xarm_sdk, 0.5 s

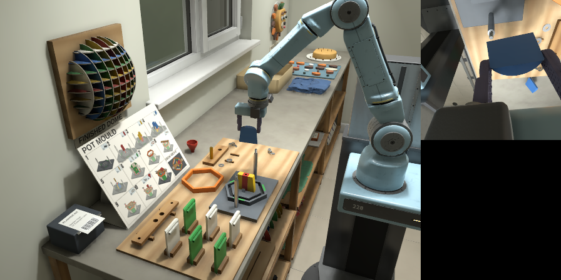R 111 -415 231, -1 0 -100, 9 -100 0, 57. Base. Camera 1232 -65 784, -80 -38 -45, -42 91 -2
arm.set_servo_cartesian([111.5, -415.5, 230.9, -180.0, 0.3, 5.2])
arm.set_gripper_position(675)
base.move(0.0, 0.0, 0.0)

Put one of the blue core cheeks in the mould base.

arm.set_servo_cartesian([181.2, -391.7, 160.6, -179.7, 0.0, 0.4])
arm.set_gripper_position(561)
base.move(-0.1, 0.0, 0.0)
